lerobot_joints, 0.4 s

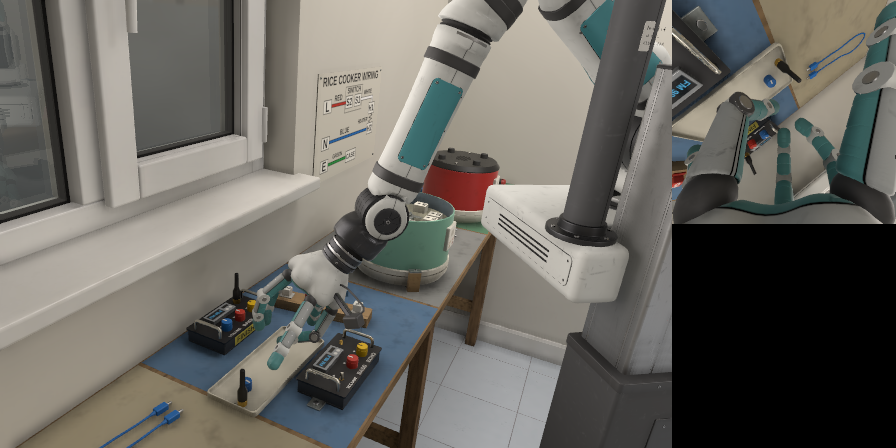R joints -89 40 121 1 -19 26, 70 586 117, 1 62 -78, 46 69 55, 29, tips 0 -23 146, 113 -37 129, 13 18 147, -13 18 146, -112 -37 129. Torso joints 730. Base. Camera -634 648 579, 91 -19 -37, -18 -98 7
{"j1.pos": -89.1, "j2.pos": 39.8, "j3.pos": 120.7, "j4.pos": 0.6, "j5.pos": -19.1, "j6.pos": 26.5, "grip.pos": 18, "thumb_x.pos": 0.0, "thumb_y.pos": -22.7, "thumb_z.pos": 146.1, "index_x.pos": 113.1, "index_y.pos": -36.7, "index_z.pos": 129.0, "middle_x.pos": 13.4, "middle_y.pos": 18.2, "middle_z.pos": 146.6, "ring_x.pos": -13.0, "ring_y.pos": 17.8, "ring_z.pos": 146.2, "little_x.pos": -112.4, "little_y.pos": -36.6, "little_z.pos": 129.3, "t1.pos": 730.3, "forward.pos": 0.0, "left.pos": 0.0, "turn_left.pos": 0.0}

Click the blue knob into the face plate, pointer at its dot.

{"j1.pos": -89.2, "j2.pos": 45.4, "j3.pos": 100.2, "j4.pos": 0.1, "j5.pos": 18.9, "j6.pos": 24.5, "grip.pos": 18, "thumb_x.pos": 0.0, "thumb_y.pos": -22.7, "thumb_z.pos": 146.1, "index_x.pos": 113.1, "index_y.pos": -36.8, "index_z.pos": 129.2, "middle_x.pos": 13.5, "middle_y.pos": 18.2, "middle_z.pos": 146.6, "ring_x.pos": -12.3, "ring_y.pos": 18.2, "ring_z.pos": 146.6, "little_x.pos": -112.2, "little_y.pos": -36.4, "little_z.pos": 129.8, "t1.pos": 730.2, "forward.pos": 0.0, "left.pos": -0.2, "turn_left.pos": 0.0}
